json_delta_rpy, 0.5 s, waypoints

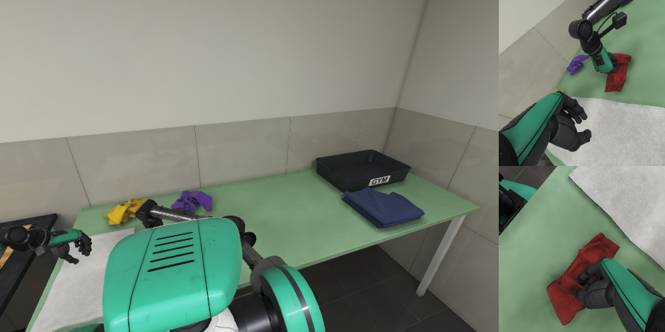R 568 28 44, 1 -74 -67, 0 67 -74, 1, tips 19 42 124, 24 61 127, 4 56 125, -14 59 123, -30 60 111. L 537 326 149, 6 -6 -100, -71 70 -9, 19, tips 15 -30 124, 21 -64 125, 4 -64 126, -13 -64 121, -28 -66 109. Base. Camera -184 -11 774, 84 -31 -45, -34 -94 1

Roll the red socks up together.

{"right": {"position": {"x": 0.1, "y": 6.2, "z": 8.5}, "rotation": {"roll": 3.8, "pitch": 0.3, "yaw": -0.1}, "grip": 0.51, "thumb": {"thumb_x": -4.3, "thumb_y": -28.2, "thumb_z": 0.2}, "index": {"index_x": -3.3, "index_y": 18.2, "index_z": -1.5}, "middle": {"middle_x": 0.5, "middle_y": 22.4, "middle_z": -0.5}, "ring": {"ring_x": 0.6, "ring_y": 19.6, "ring_z": -1.6}, "little": {"little_x": 2.4, "little_y": 21.0, "little_z": -1.8}}, "left": {"thumb": {"thumb_x": -0.2, "thumb_y": 0.4, "thumb_z": 0.0}, "index": {"index_x": 0.0, "index_y": 0.1, "index_z": 0.0}, "middle": {"middle_x": 0.0, "middle_y": 0.1, "middle_z": 0.0}}, "base": {"forward": 0.2, "left": -0.1, "turn_left": 0.0}}
